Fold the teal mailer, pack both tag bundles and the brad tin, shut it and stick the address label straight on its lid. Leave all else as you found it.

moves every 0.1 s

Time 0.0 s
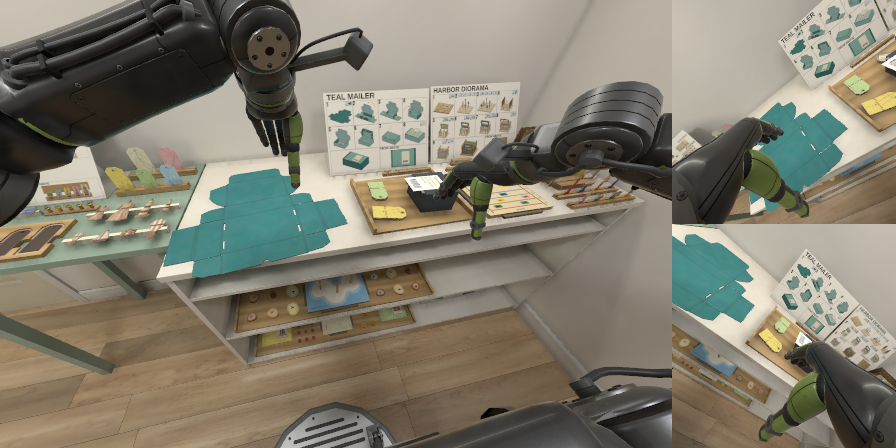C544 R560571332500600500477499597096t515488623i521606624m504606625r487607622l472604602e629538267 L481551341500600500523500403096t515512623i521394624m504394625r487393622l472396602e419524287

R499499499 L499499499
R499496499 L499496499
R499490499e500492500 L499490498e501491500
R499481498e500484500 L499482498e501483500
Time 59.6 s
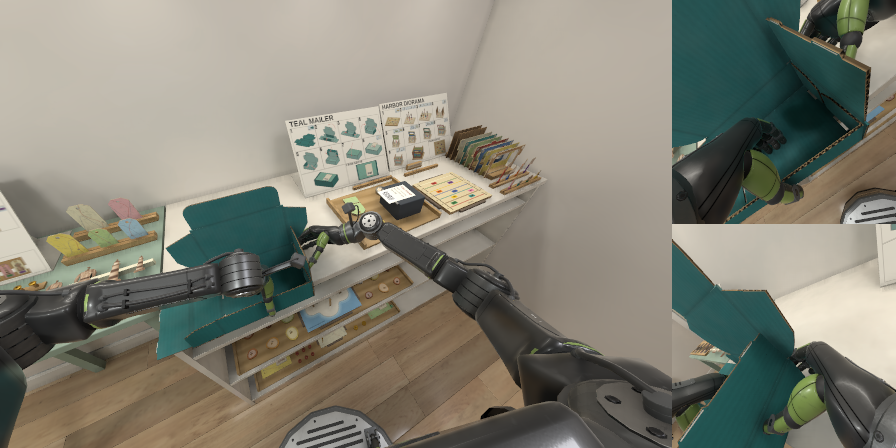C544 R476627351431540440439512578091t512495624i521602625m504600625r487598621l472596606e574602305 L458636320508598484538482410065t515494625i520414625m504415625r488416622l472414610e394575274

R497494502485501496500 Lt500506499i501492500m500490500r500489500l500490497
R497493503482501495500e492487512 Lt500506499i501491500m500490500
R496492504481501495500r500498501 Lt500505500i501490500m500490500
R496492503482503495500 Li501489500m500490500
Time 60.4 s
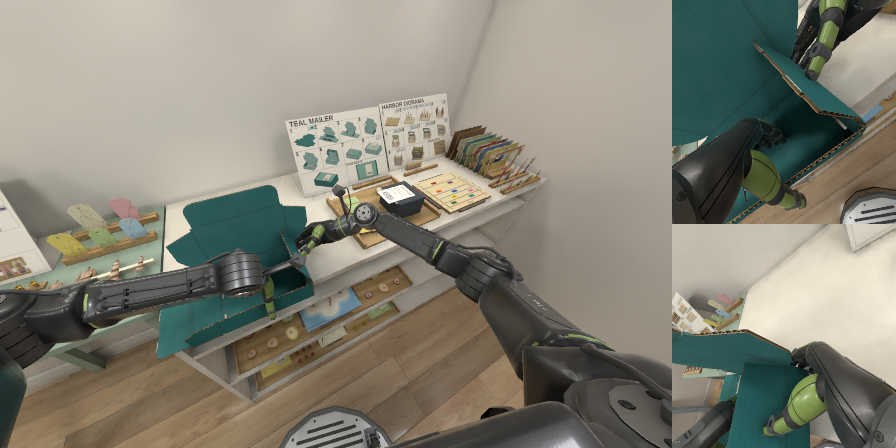C544 R473622353424530442457544579093t513493624i521601626m504600625r487604621l472599605e576595310 L458636320508598483538481410080t515503624i520411626m504406625r488405622l472404606e394575275

R493503491512513499500t502501501m500501500r500498501l500502499 Li502484497m500493501
R493505491514511500500t501502501l500502499 Lt500499500i503483497
R494506493514508502500t500505501i500498500m500499500e511500495 Li503483496
R495506495511505503500t500510502i500496501m500496500r500498501l500496502 Lm500493501
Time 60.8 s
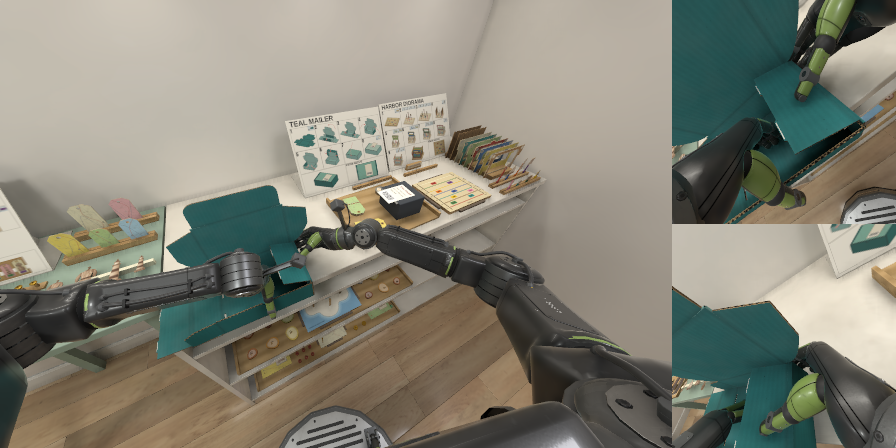C544 R471623351416538461471528591093t516493625i520601626m504601625r487603621l472601604e583595308 L458636320508598483538482409083t515502624i522403626m504405625r488405622l472404606e394575275

R495505497507502502500t499511502i500495501 Li501489497
Rt498508501i500498500 Li500498499
Rt497504500i501500500 Lt501487501i498498499m500502501r500498500l500499500
Rt497500500i501502500m500501500r500501500 Lt501471500i498508502m500507501
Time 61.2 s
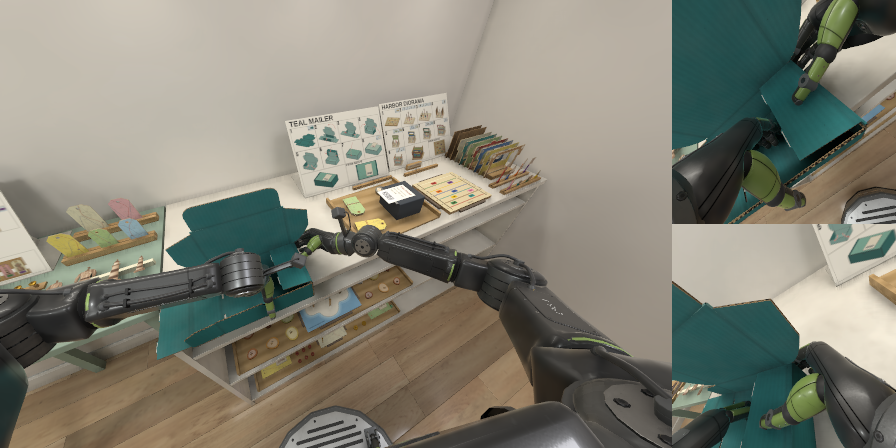C544 R470624350414538465472522593084t518498626i520598627m504597625r487602622l472596607e584596306 L458636320508598483538481409087t515503624i523393623m504407624r488405622l472404606e394575275

Rt497499500 Lt502459496i498517504m500511501
Rt497499500i500502500 Lt502471497i499514504m500509501
Rt497498499m500501500r500501500 Lt502482498i499514505m500509500r500504500l500503501
L496507498496500499500t501489499i500513505m500502500
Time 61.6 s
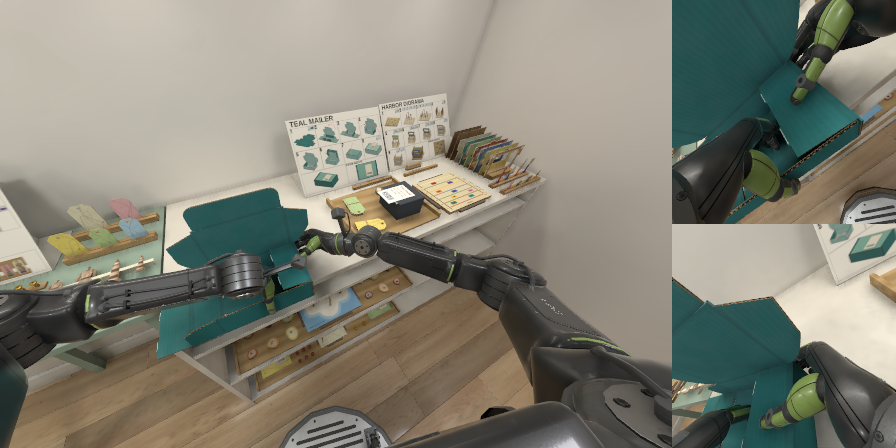C544 R470624350414538465472522593087t518498626i521602626m504598625r487602622l472596607e584596307 L458636320508598483538482409065t515484625i521392622m504417625r488403622l472404607e394575275

Rt497497499r500501499 L495500495501498500500t501495499i500514504m500498500
R498501499i500501500m500501500r500501499 L495489491506496500500t500504500i500516503m500494501r500503500l500499500
L496474489510495498500t499511500m500493501r500503500l500499500e491492493
Rr500499500 L499461488512494496500t499514500i500504499m500494501r500501500l500498499e490487494
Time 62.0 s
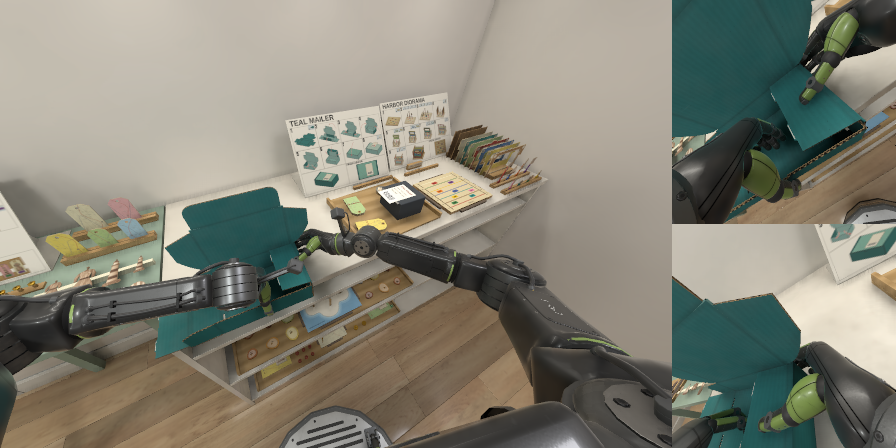C544 R470625349415538465472522593091t519495625i521602626m504599625r487604621l472596607e584596305 L458631317509599493542490410063t515488625i521408626m504413625r488409622l473408608e392574272

L505455492506495491500m500496500e491484495
L511456500500497486500i500500499e492484496
L522467509499499483500t500501500l499497499
Rr500499500 L529484513502499484500l499496499
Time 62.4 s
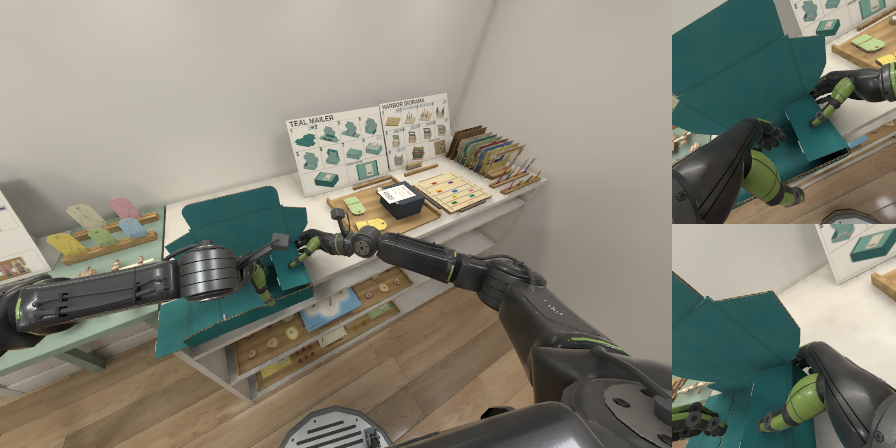C544 R470624350415539465472522593091t519494625i521602625m504599625r487603621l472596607e584596306 L463615318527596500545487412074t515498625i521409625m504409625r488409622l473411609e389569271

L524501510504499490500
Rt496500500 L515512505506500496500t500501500i500501500
Rr500499500 L506518500506500501500t501496500i500503500m500501500
R502499499 L502518498506500502500t500501500i500501500m501500500
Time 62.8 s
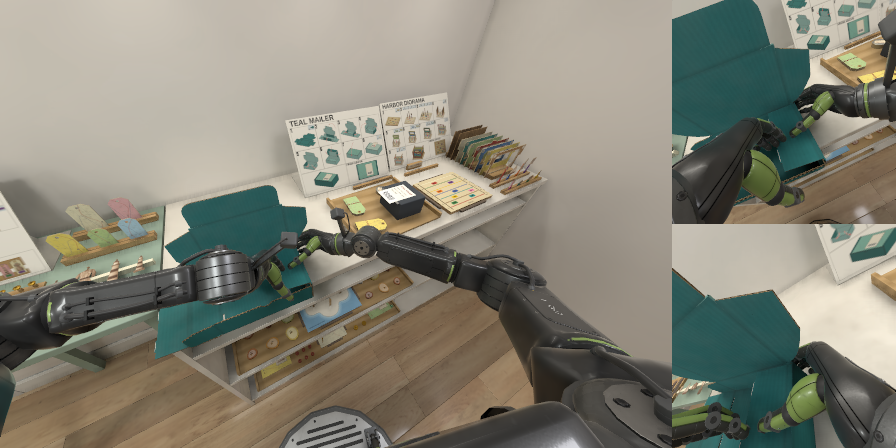C544 R470625349415539465472522593091t518494625i521602625m504599625r487602621l472596607e584596306 L470618321535593507545490411072t515497625i521410625m504409625r488409622l472407608e392574272

R510495501500501498500 L501511498t500500499i500499500
R519491504500500496500r500499500 L500504498t500501500m500499500
R525491509504497498500t499498500m500502500r500501500l500505497
R526495509509495502500t500502500i500496500m499500500r500497500l500502499
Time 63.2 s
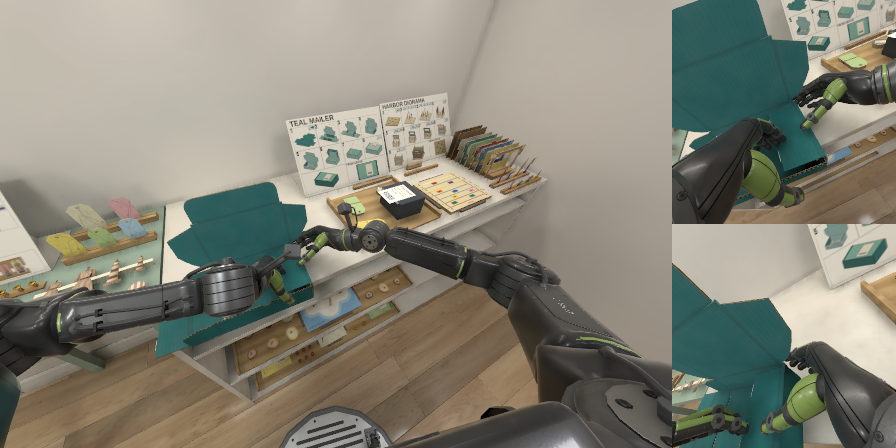C544 R477622351417542465471521593092t515494625i521602625m504600625r488601621l472597606e589593305 L471621321534594510545493411073t515497625i521409625m504409625r488409622l472407608e392576272

R520502506513496505500m499500500
R512507501514499506500t500503501i500499500m500499500r500495500l500499500
R505510497515502506500t500516503i500494502m501495500r500496500
R500510494514504506500t500505499i501496500r500495500l500498501
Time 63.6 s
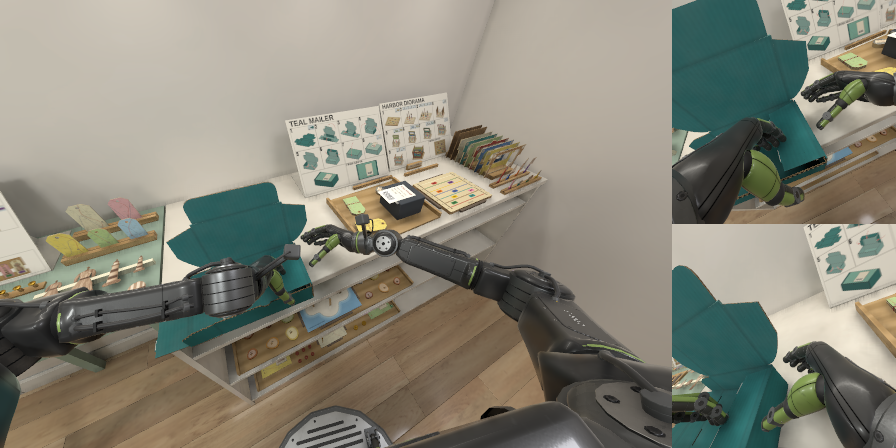C544 R483625353414542471468500595083t515500626i520598626m504598625r488596621l473594607e593598299 L470621321534594509545493411073t515497625i521409625m504409625r488409622l472407608e392576272

R493508492510504504500t500501498i501498499m500495500
R488504491506503503500t500493498m500496500 L500501500
R490500494t500497499i500500499m500499500 L501508500502500501500
R495499496t500508501i499495501m500497500l500501500 L502515499503500502500
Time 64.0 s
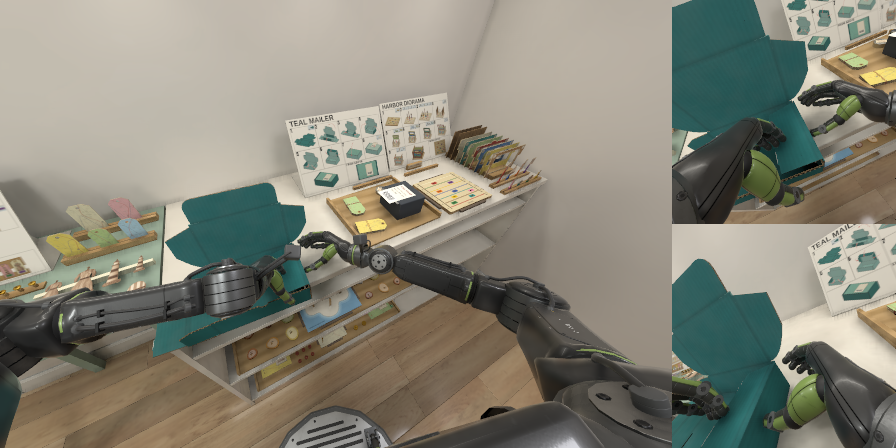C544 R480628351411541480473489596079t515500625i521595625m504593625r488593621l472593608e592601297 L470622321533594511545494411073t515497625i521409625m504409625r488409622l472407608e393577272

Rt501517500i499491501m500496500 L504518500503500501500e505509501
Rt501522500i500490501m500494500 L505518501502500501500
Rt501494499i500502499m500501500 L508517502
Rt500485499 L510516504
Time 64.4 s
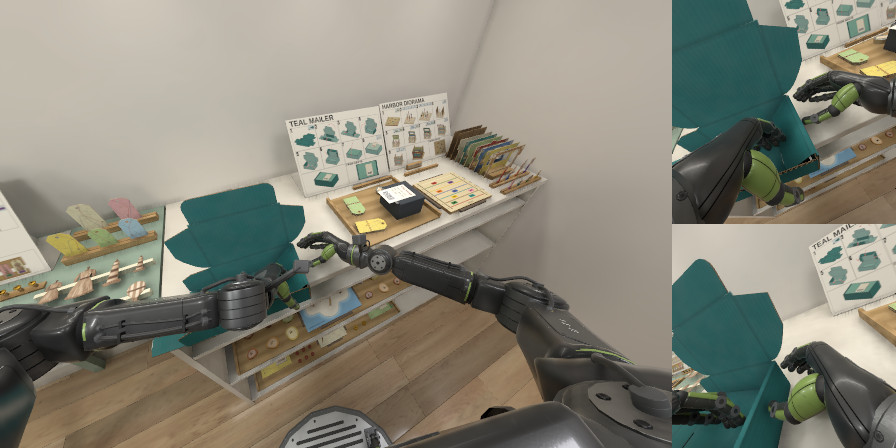C544 R479627351411541479473489596056t515516625i521586626m504589625r488593621l473593608e592602297 L473630322531594514545498411074t515497625i521409625m504409625r488409622l472407608e395581273

Rt500481499i500506499 L511511505
Rt501488499 L512506504499500501500
Rt502492499 L511502504
L512500503i501501501
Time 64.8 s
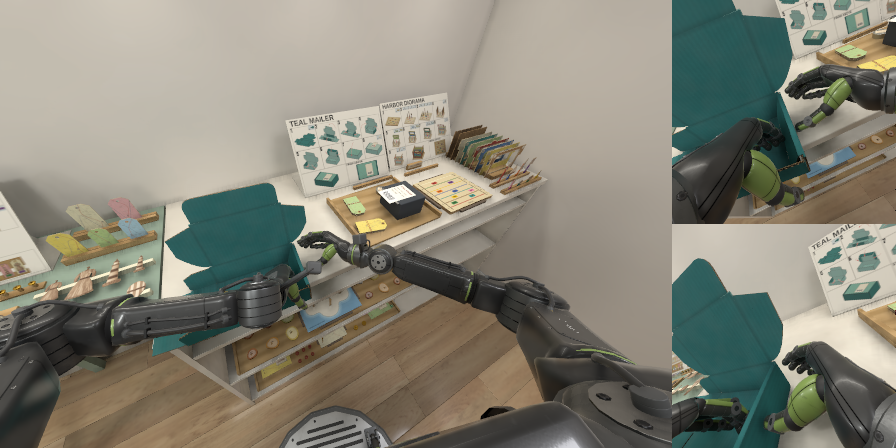C544 R480627351411541479473489596078t513499624i521592625m504592625r488593621l473593608e592601297 L476633324530595513546498411073t515497625i519409625m504409625r488409622l472407608e400584276

Rt503497499 L512500504499501501500
Rt504498500 L513501505i503501501
Rt506498500 L512504504
R496502498500501501500t508499501 L510507502i506501501
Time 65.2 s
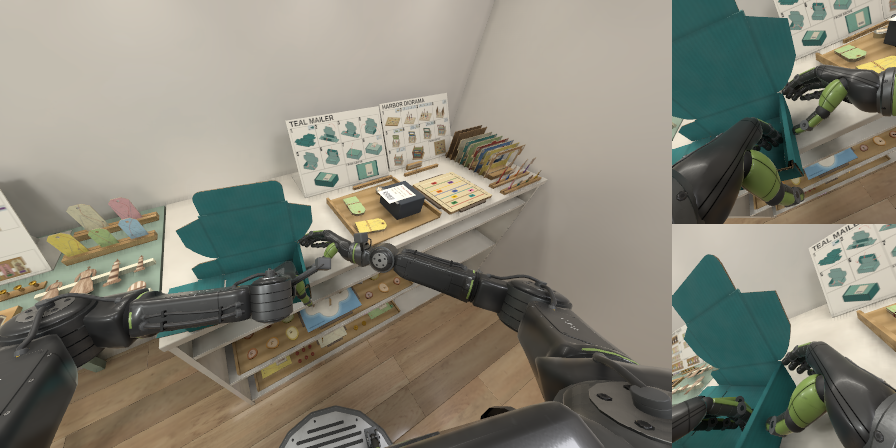C544 R480627352411541479472489595079t510499623i521593625m504592625r488593621l473593608e592601298 L479633326527595514548499412073t515497625i514409625m503409625r488409622l472407608e404585279

Rt509499501 L509507501i508501501
Rt510500501 Li509502501m501501500
Rt511501501i501499501 Li510504501
Rt513501501 Li511504501
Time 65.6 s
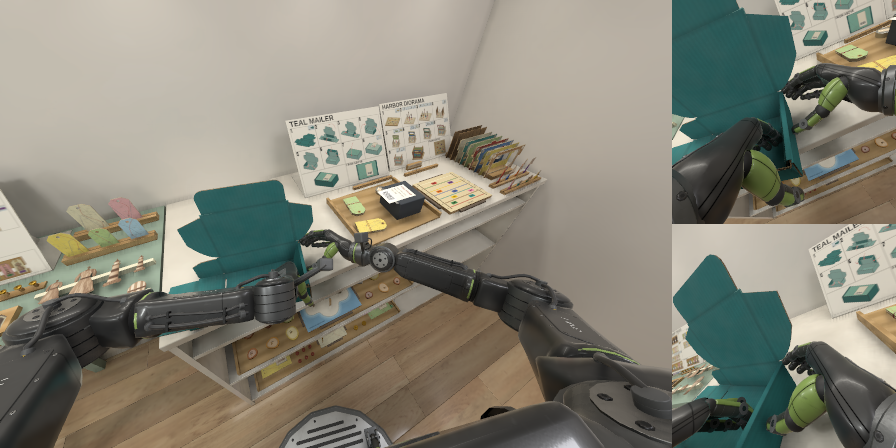C544 R481626352411541479472488595078t510499624i521594625m504592625r488593621l473593608e593600298 L479634327526595515549500413075t515497625i515407625m503408625r488409622l472407608e405585279

Ri501498501
Rt514502501i501497500 Li511505501
R494503497t507505501i500498500m500499500r500495500l500497501 Li511505501
Rt505509501i500497500m500498500 Li510506501
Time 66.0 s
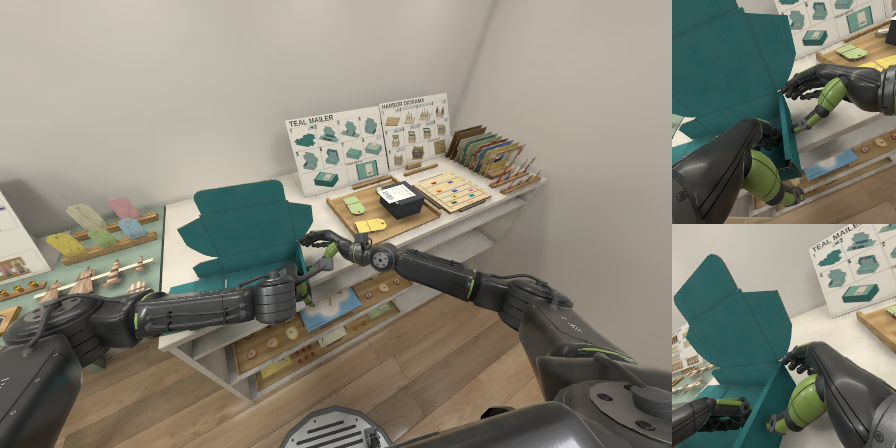C544 R481626352411541479472488595078t510499624i521594625m504592625r488591621l473592608e593600297 L479634326527595515548500412074t515497625i519408625m504409625r488409622l472407608e405585279

L506500499i510506501e500495502
Rt504509501i500496501m500498500r500498500l499500500 L504496499
Rm500498500r500498500l499500500 L505491499
Rt504506501i500497500 L505489499
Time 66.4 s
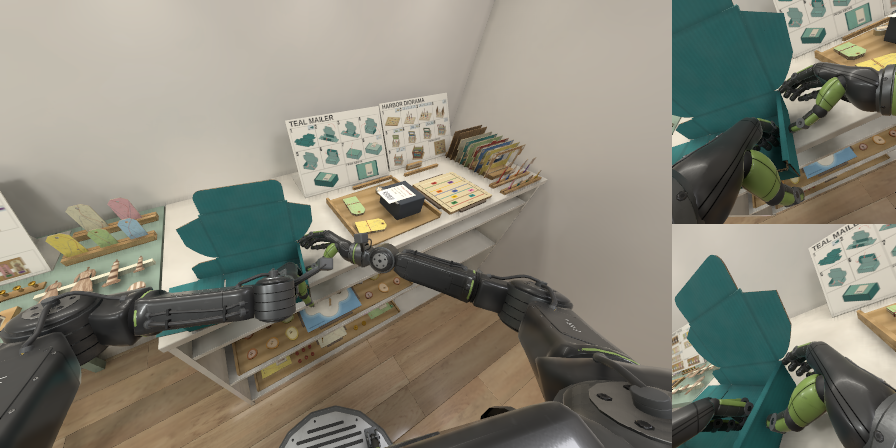C544 R480627351411541479472489595074t511501624i521593626m504589625r488587621l473587610e593601297 L480634326527595512548498412073t515497625i523408625m504409625r488409622l472407608e405584279

Rt504505501 L506490499i505506501
Rt504504501i500499500 L506493500
Ri500499500r500499500 L506497500i504505500
Rt503504500 L506501500
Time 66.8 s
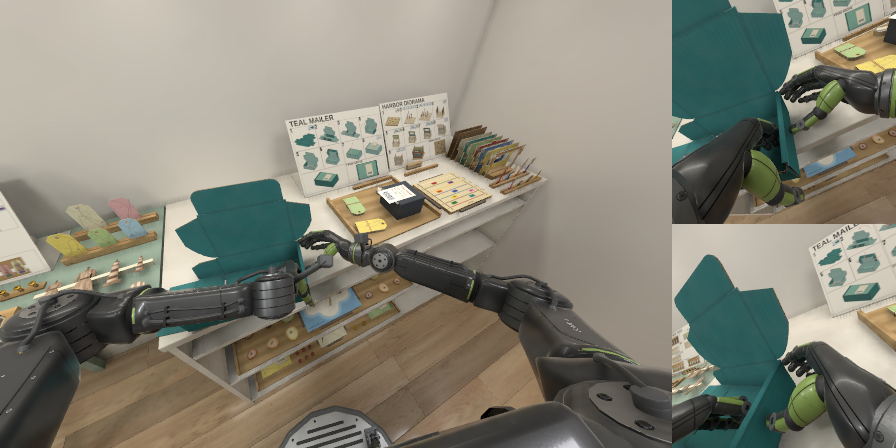C544 R480626351411541479472489595074t512501624i521592625m504588625r488586621l473586610e593601297 L480633326527595512548497412073t515497625i523410626m504409625r488409622l472407608e405584280

Rm500501500 L505504499
Rt504503501 L505505499501503499500i504504500
Ri501499500 L505503499
L505502499i503504501
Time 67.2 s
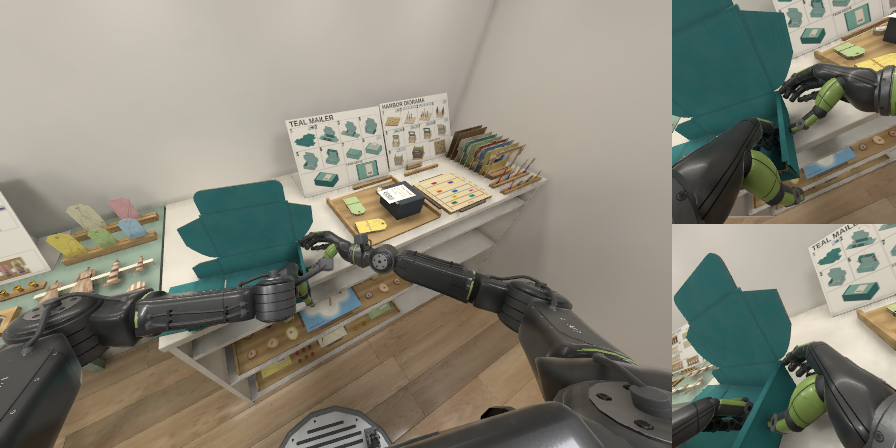C544 R480627351411541479473489595074t509501624i521592625m504589625r488586621l473586610e593601297 L480634326527595513547499412073t515497625i523410625m504409625r488409622l472407608e405585279

Li503504501
Rl500501499
hold
R500501500
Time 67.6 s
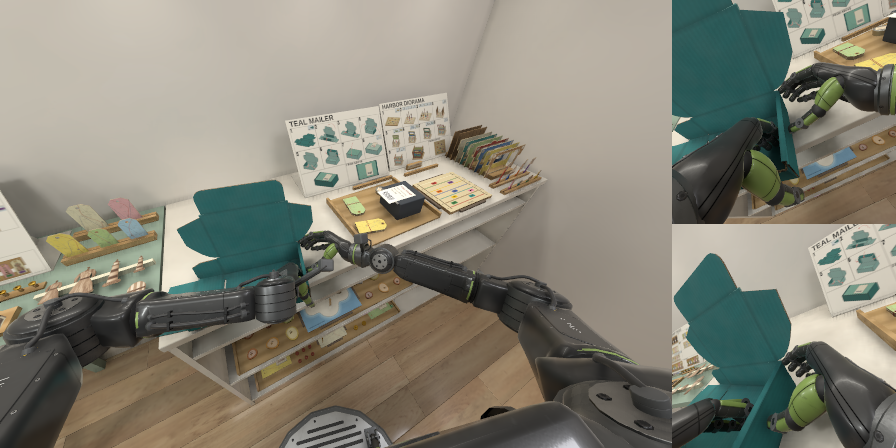C544 R480627351411541479473489595075t509501624i521592625m504589625r488586621l473584611e592601297 L480635326527595513547499412073t515497625i522410625m504409625r488409622l472407608e405585279

R504500503 Li503503501
R505496507499503500500t505502500r500501500l499505498
R503491508497506500500t505502500i500499500m500501500r500504500l499508498 Li501503500
R500487509495508500500m500502500r500506500l499509497
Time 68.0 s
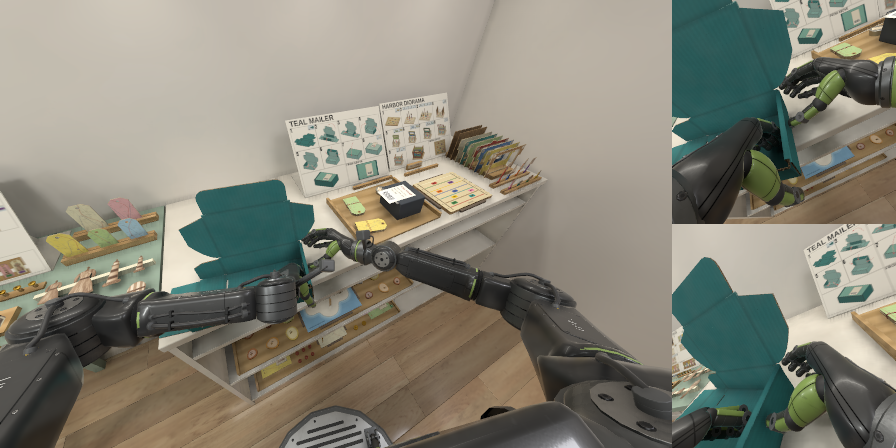C544 R482625353411541481475491596074t512501624i521591625m504589625r488587621l473586610e593600297 L481635326528595513546498411072t515497625i524410626m504409625r488409622l472407608e405585279

R497487509493511498500t504502500r500504500
R493485509492514497500t505502501r500502500 Li500502500
R491487508491516497500t506502501 Li499502500
R488491504493516498500t507501501i500501500m500502500r500502500l499505498
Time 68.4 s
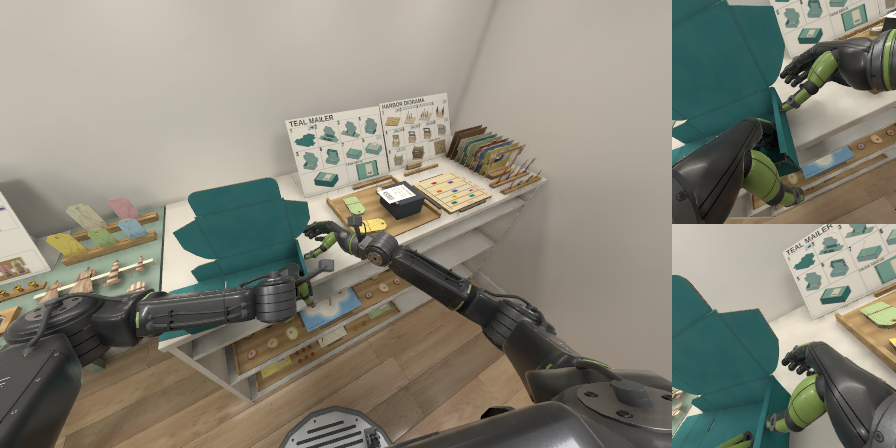C544 R481621358410543492492502600075t510501624i521591625m504591625r488591621l473589609e586611291 L481635326528595513546498411074t515497625i521408625m504409625r488408622l472407608e405585279

R485498498497513499500t508501501
R487505496500509499500t502500500m500501500 Li500501500
R493508497501505500500t498499500 Li499498500
R498509498502502501500
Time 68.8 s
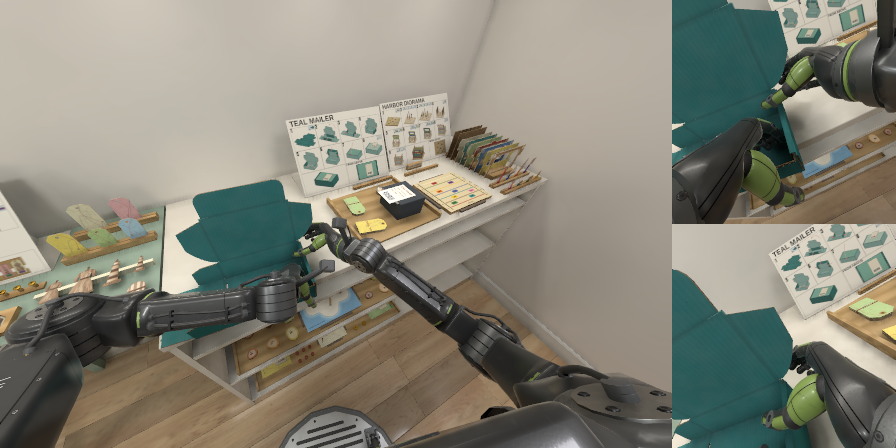C544 R476622358410544503506505600075t517502625i521592625m504593625r488593621l473591609e576619285 L481635326529595512545498411072t515497625i522411625m504409625r488409622l472407608e405585279

R500510498502501501500e501503495
R500510499502500501500e501502497 Li500499500
R501511499503500500500e500502496
R501511499502500500500t496501500e500503495
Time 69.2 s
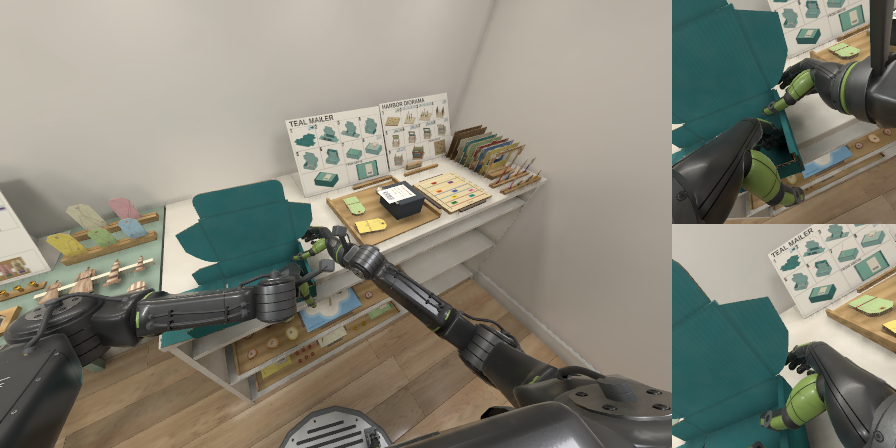C544 R476626358409542505506501600077t521500625i521592625m504592625r488593621l473591609e576621284 L481635326529595512545498411073t515497625i521410626m504409625r488409622l472407608e405585279

R500509499t492501500
Rt489502499
Rt487502499
Rt486502499
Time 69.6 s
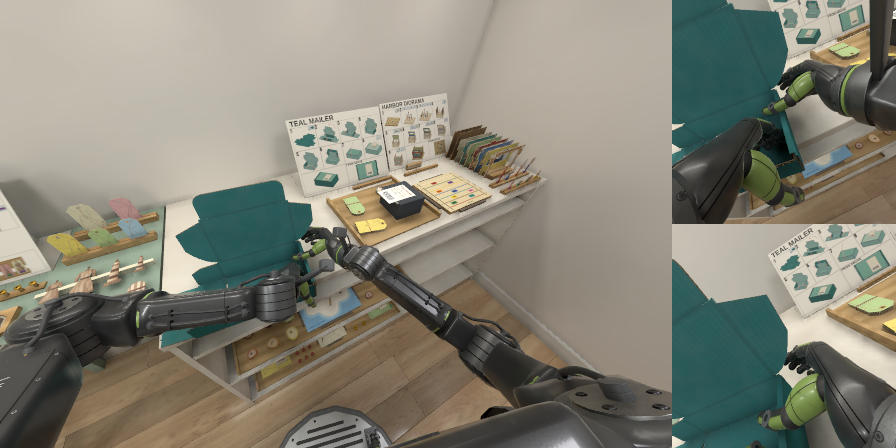C544 R476626358409542505506502600077t523500624i521592625m504592625r488593621l473591609e576621284 L481635326529595512545498411073t515497625i521410626m504409625r488409622l472407608e405585280

Rt484502500
Rt483503499
Rt482503499
Rt482503499
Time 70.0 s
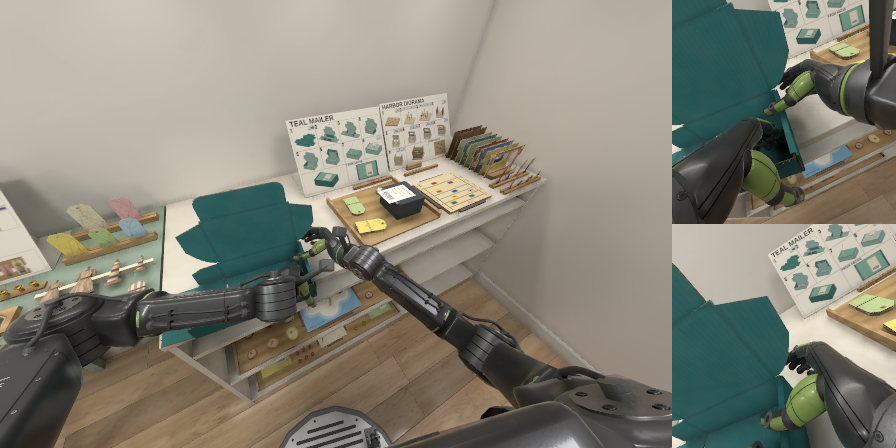C544 R476626358409542505506502600076t520501624i521592625m504593625r488593621l473591609e576621284 L481635327529595512545498411073t515497625i521410626m504409625r488409622l472407608e405585280

Rt482503499
Rt482503499
Rt482504498
Rt482504498
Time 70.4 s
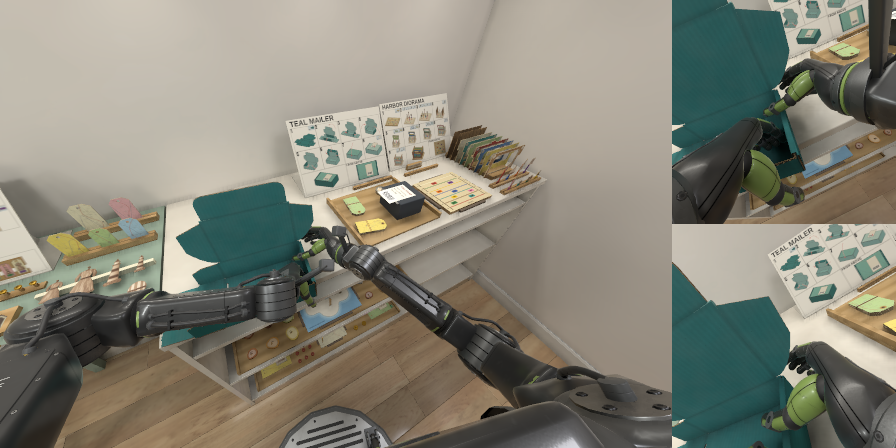C544 R476625358409542505506502600077t517501624i521592625m504593625r488593621l473591608e576621284 L481635327529595512545498411073t515497625i521410626m504409625r488409622l472407608e405585280

hold
Rt482503498
L499499499
R503500500499500498500 L491494496501500499500
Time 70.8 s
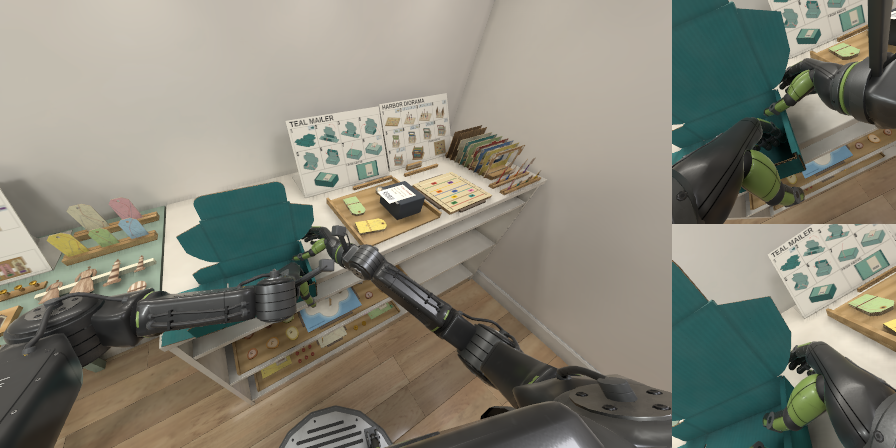C544 R476625358409542505506502600076t516501624i521592625m504593625r488593621l473591608e576621284 L481635326529595512545498411073t515497625i521410626m504409625r488409622l472407608e405585280

R505489500496500497500t488503499i500499500r500499500l500502499 L481488491501500498500
R514480501496500496500t495502500m500499500 L474476490498500496500e470481484
R526475501497499495500t505501501i500498500m500498500r500498500l499501500 L471465490495500496500
R533477498499497493500t509503501i500497500m500499500 L470460490494501496500
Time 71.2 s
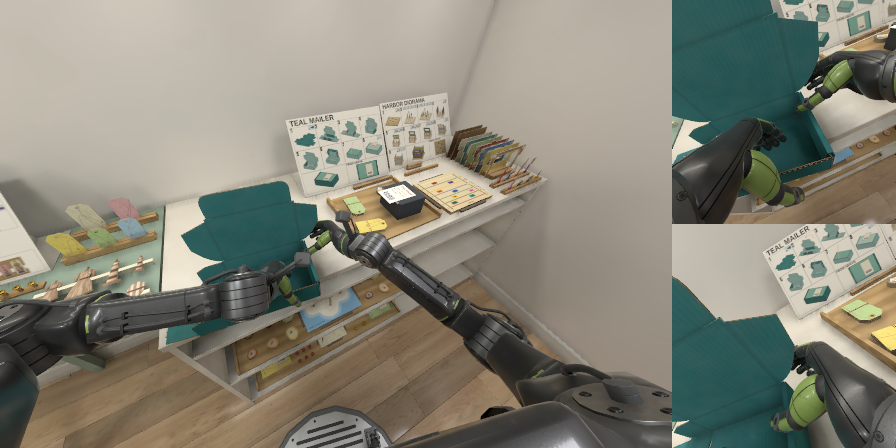C544 R482619358412548502507509599072t507504624i521591625m504592625r488592621l473590609e581616288 L472626322533594510545493411073t515497625i521410626m504409625r488409622l472407608e394578273

R534482494501494491500t508499500i500499500m500499500l499503499 L469461489493503495500
R522487486501492490500i500501500 L464470486494507495500
R509490479501490489500r500501500 L458483482496512496500
R501491475501488488500 L453492478497515496500e464480438
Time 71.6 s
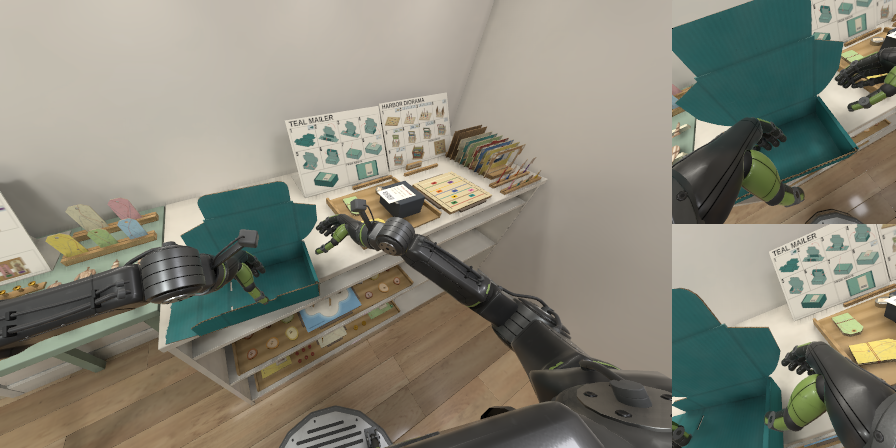C544 R491614353420560493497508600072t515503624i521590625m504591625r488591621l472593608e592607291 L456613316540592499536483408073t515497625i521409626m504409625r488409622l472407608e378569256

R500492475501488489500 L453496476498516495500
R501493478501490490500e507484510 L455498476499516495500
R502495482500492492500 L454498476499516496500
R501496490500495495500 L455498476499516496500
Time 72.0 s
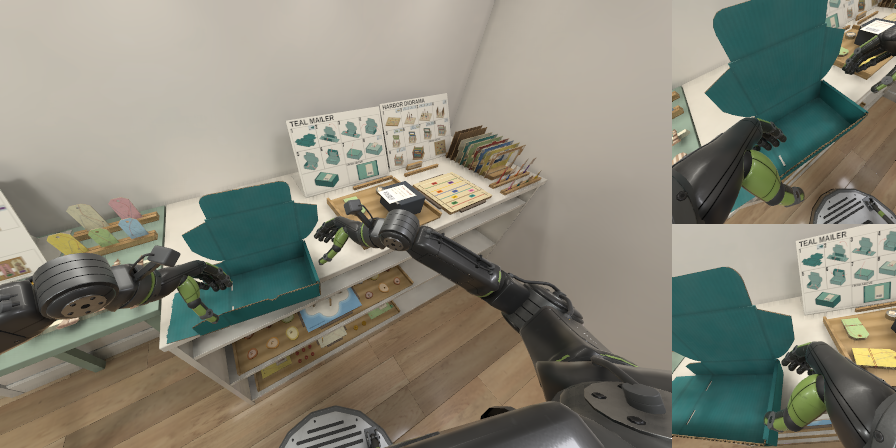C544 R493611343432571483484508598073t515503624i521591625m504591625r488592621l472593608e595601296 L437612306544589487512480403073t515497625i521409626m504409625r488409622l472407608e370562229

L455498476499517495500
R501499499 L456498476499517495500
L456497477499516496500
L456497476499517496500
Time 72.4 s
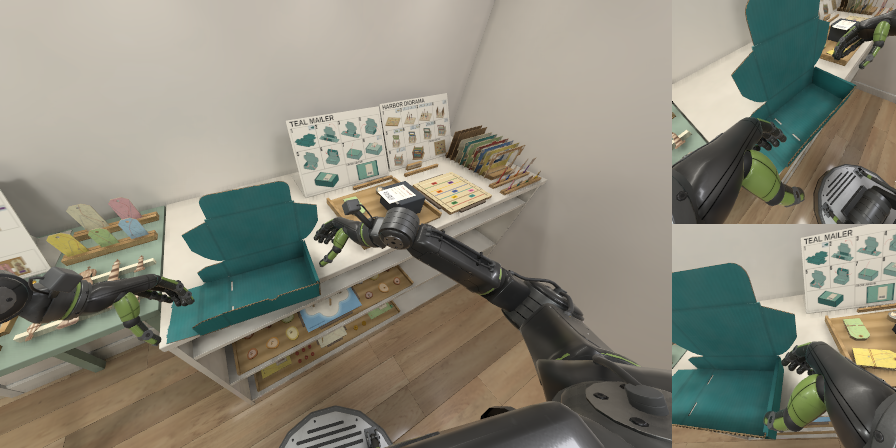C544 R493611343434573482482508598073t515503624i521591625m504591625r488592621l472593608e595600296 L420612297546586477491479403073t515497625i521409626m504409625r488409622l472407608e369557212

L458497476499517496500
L464498479499514496500
L473498484500511497500
L484498491500507498500
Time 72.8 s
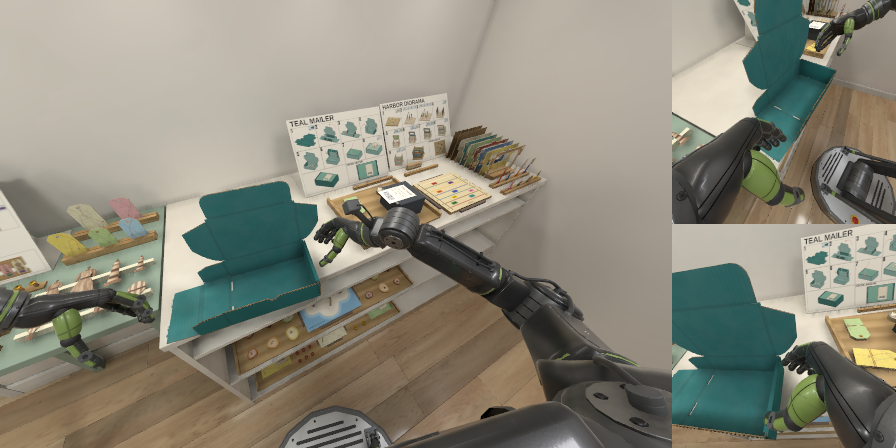C544 R493611343434573482482508598073t515503624i521591625m504591625r488592621l472593608e595600296 L401611286545583466468479408073t515497625i521409626m504409625r488409622l472407608e370556207

L495498496
L501499499
hold
hold
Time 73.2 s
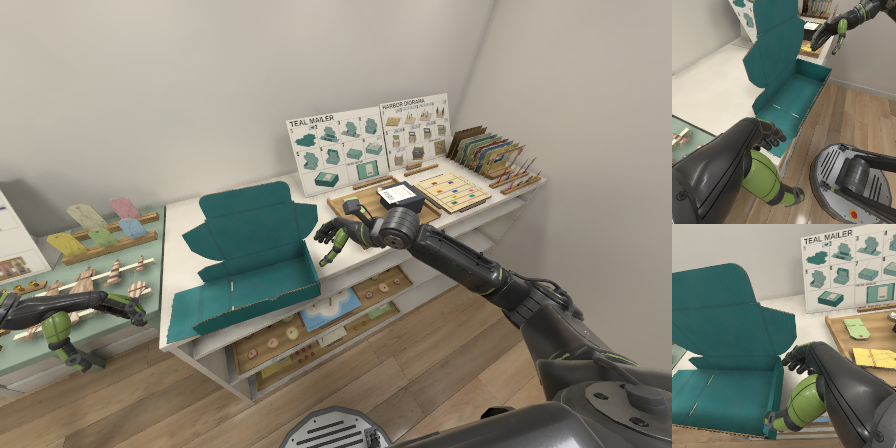C544 R493611343434573482482508598073t515503624i521591625m504591625r488592621l472593608e595600296 L400611286545582465466479408073t515497625i521409626m504409625r488409622l472407608e370556207

hold
hold
R502499498 L500500499
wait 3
Lt502499500i500498500m500499500
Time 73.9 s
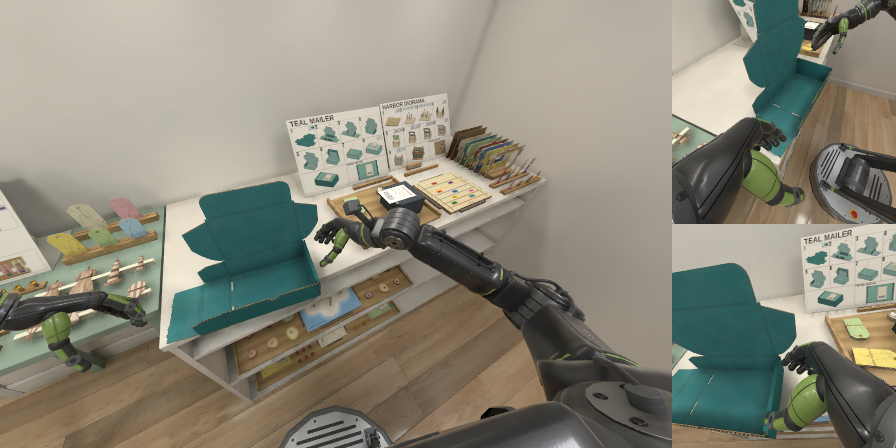C544 R493611342434573482482508598073t515503624i521591625m504591625r488592621l472593608e596600296 L399611285545582465466479408073t515497625i521409626m504409625r488409622l472407608e370556207

Lt526484500i501486497m500492501r500497500
Lt551459490i502470490m500480500r499488498l498495498
Lt552436471i504458479m500456490r497469492l494488494
Lt523425456i504465477m500453481r496461485l490477484
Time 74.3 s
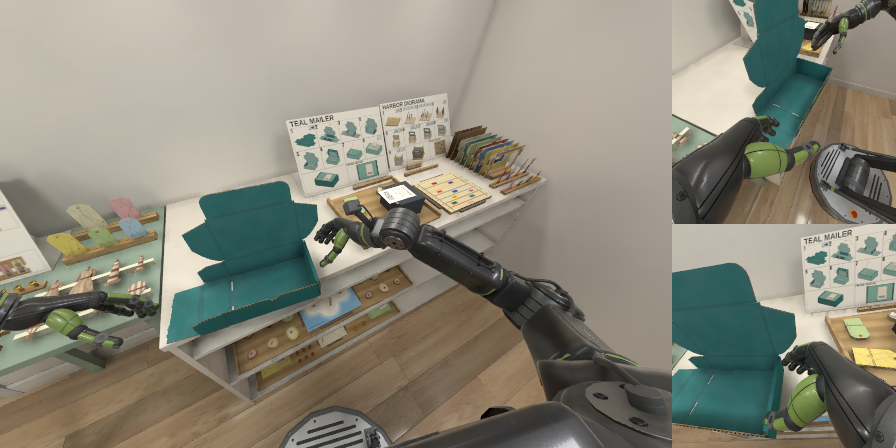C544 R493611342434573482482508598073t515503624i521591625m504591625r488592621l472593608e596600296 L399611285545582465466479408059t574445607i524370610m504373621r486385617l469399604e370556207

Lt489437459m501464479r496466483l491477482
Lt480464476i502492492r498479485l493482484
Lt486487493i501496496m500493493l497492491
Lt493497500r500499498l499497496
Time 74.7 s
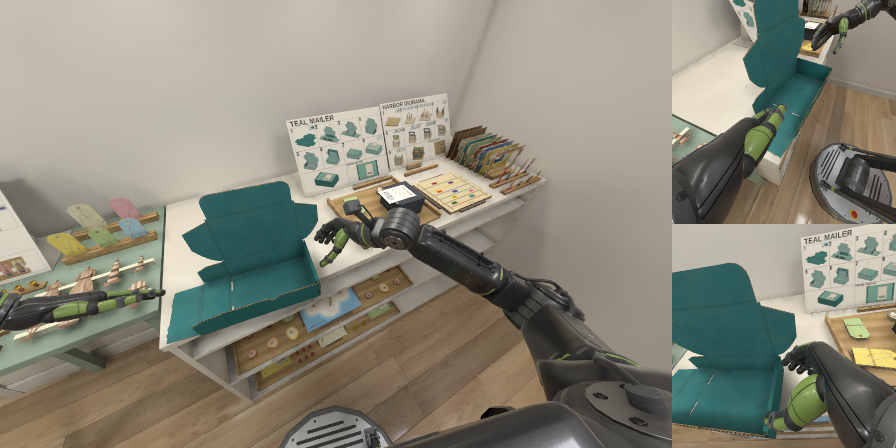C544 R493611342434573482482508598073t515503624i521591625m504591625r488592621l472593608e596600296 L399611285545582465466479408030t558397574i527356597m504347603r483358601l461380588e370556207

R499498498501499499500t500499500i500501500m500501500l500501500 L500500503499500500500i500499499l499498497
R495498495502496495500 L499505513498499498500t498499500i500499498r500501500
R490499492503493492500t500498500i500502500m500502500r500502500l500502499 L497510524496499496500r499495494
R486499491503490489500 L495515533495498494500
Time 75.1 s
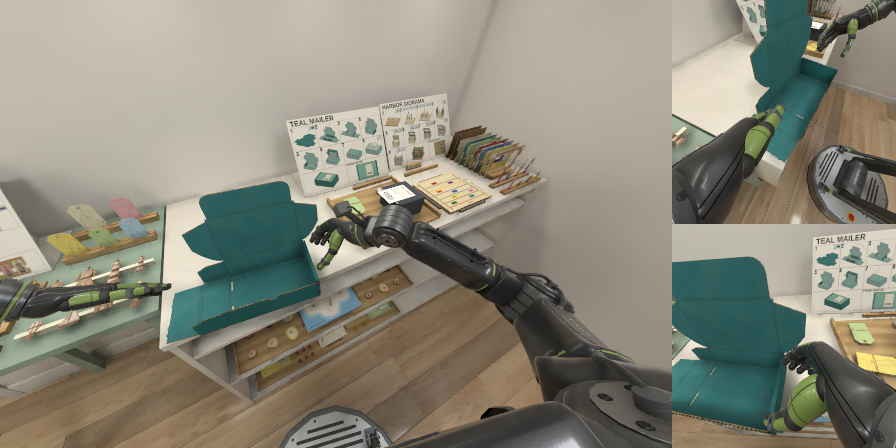C544 R490611340441578480476507597076t515501624i521592625m504592625r488593621l472594607e593599299 L398614293548579462466477409029t556396575i527357598m504346602r483360603l460380588e369558214

R483499489504489487500t500498500i500502500m500502500r500502500l500502499 L494518539494497494500t501500499i500499498e501514548
R482498487505489487500 L494519541494497493500e505515552
R483498486505489487500t500498500i500502500m500502500r500502500 L498517540495498494500t500500499r500501500
R484498487505489487500 L510518535496498496500t499500500r500497496
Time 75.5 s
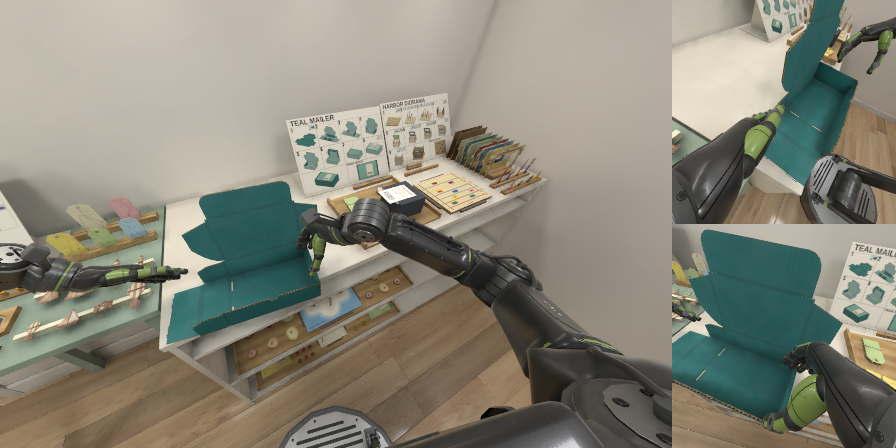C544 R483611334462590477461507592080t515499624i521594625m504594625r488595621l472596607e583596306 L397622310557570457467472410029t556396574i526359600m504346602r483360603l460380588e371565235

R484499487504489487500t500498500i500502500m500502500r500502500l500501500 L518516529498498498500
R483499487504489487500 L521512519499499499500
R482499486505489487500t500498500i500502500m500502500r500502500l500502499 L518507511
R482499486505489487500 L511503504r500501500
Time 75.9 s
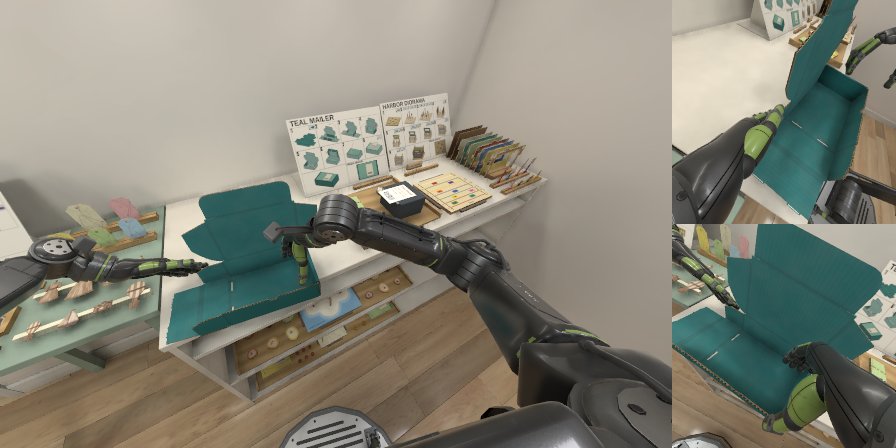C544 R476612329484596479448510585084t515497624i521597625m504596625r488597621l472596606e570591313 L404627317559568457467471410029t555396574i526359600m504346602r483358601l460379588e375570245

R483499487505489487500t500498500i500502500m500502500r500502500l500502499 Lr500497496
R483499486505489487500
R484503487504490488500t500498500i500502500m500502500r500502500l500503498
R485514488504491489500
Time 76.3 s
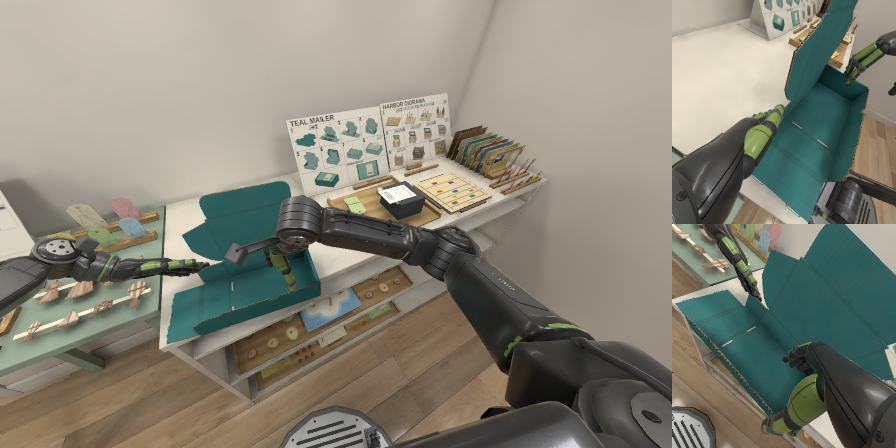C544 R469613324505599484438515577089t514495624i522599625m504598625r487599621l473597606e557586317 L404627318559568457467471410029t555396574i526359600m504346602r483358601l460379588e375570245

R489527491503492492500
R495539495502496496500
R500542498e503516492 Lr500501500
R502535499 Lr499497496
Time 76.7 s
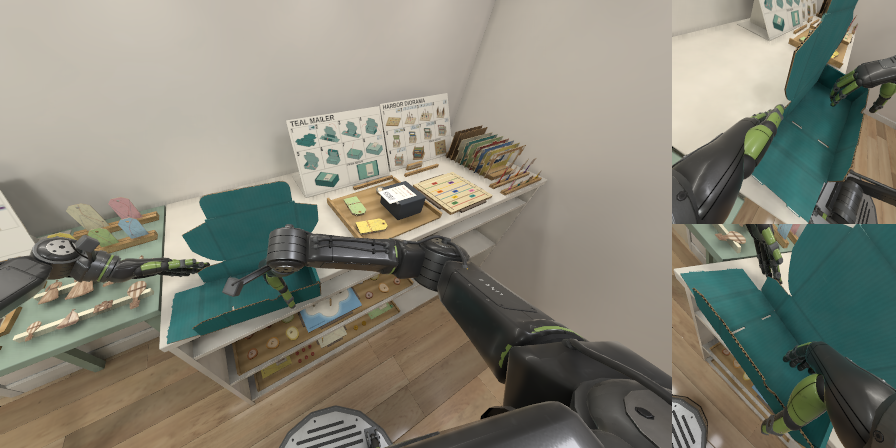C544 R467630322512598487435517574090t514494624i522599625m504599625r487600621l473596607e553591315 L404627318559568457467471410029t555396574i526359600m504346602r483360603l460379588e375570245

R502525499
R501517499 Ll500498497
R501511499 L501499497500499500500
L503499492500497500500
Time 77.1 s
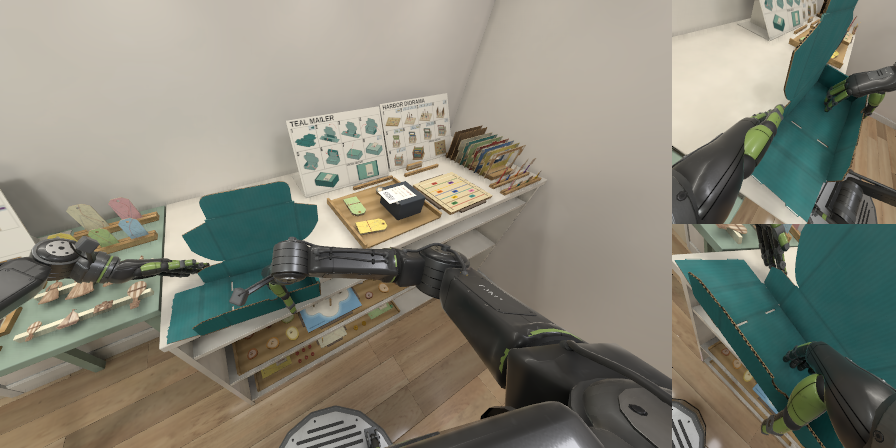C544 R467636323510599489435516574089t514494624i522599625m504597625r487599621l473596607e554594314 L404628317559568458468471410029t555396574i526359600m504346602r482358601l461379588e375570245

L505499489500495500500r500497496
Ri499499500m500503501 L506499488500494500500
Rm500504501 L506499487500494500500
L506499487500495500500i500498497
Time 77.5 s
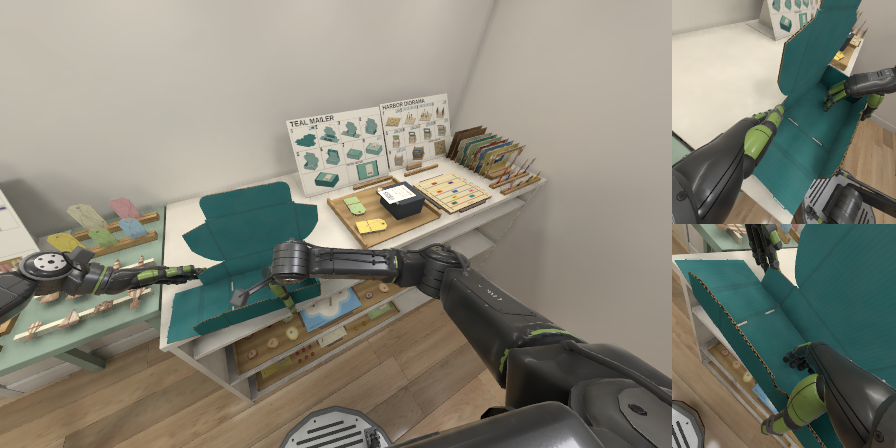C544 R467636323510599489435515574088t514494624i521599625m504597625r487599621l473596607e554595314 L407628312563568463476471407029t555396574i526358599m504346602r483358601l461379588e372569237

R502506498m500505501 L506498489500496500500
R502511498 L504498494500497500500i501498497
R502514498m501506501 Li501498496
R503514498
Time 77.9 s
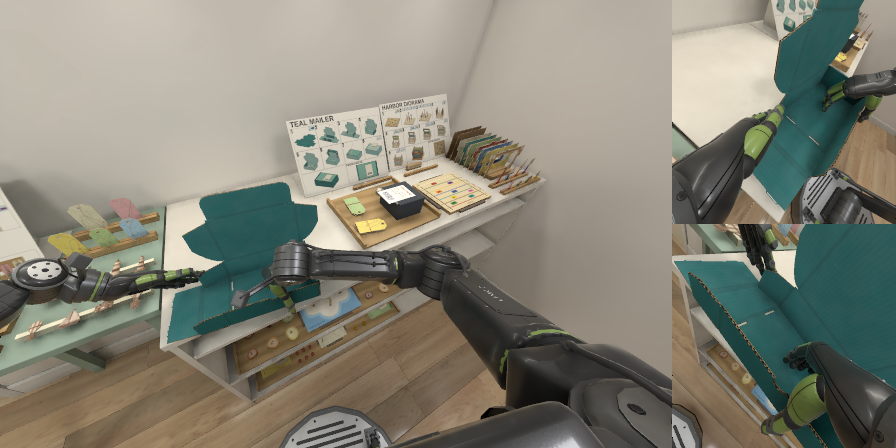C544 R466636324508599491435512575087t514494624i520597625m503595624r487599621l473596607e554595314 L408627311564568465480471406029t555396574i526358599m504346602r483358601l461379588e371568234

Ri501501500m501508501 L500500500i501497496
Ri501502500m501509501 Li501497495
Rm501510501 Li502498495
Rm501511501 Li502498495
